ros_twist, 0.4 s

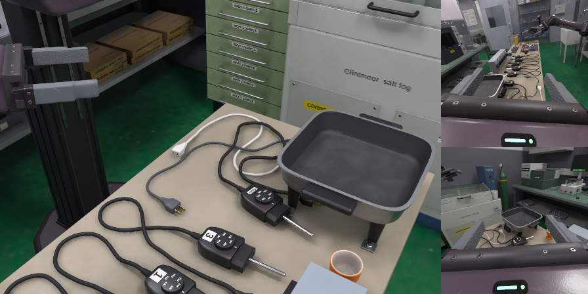R 502 -355 330, 60 80 -9, 80 -59 7, 110. L 491 279 362, 20 -98 -7, -95 -18 -25, 110. Camera 953 -701 607, -44 66 -60, 83 55 0

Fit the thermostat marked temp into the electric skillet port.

right_twist: {linear: {x: 0.057, y: 0.098, z: -0.095}, angular: {x: -0.13, y: 0.39, z: -0.41}}
right_gripper: {position: 0.102}
left_twist: {linear: {x: 0.000, y: 0.001, z: 0.000}, angular: {x: 0.00, y: 0.00, z: 0.00}}
left_gripper: {position: 0.110}
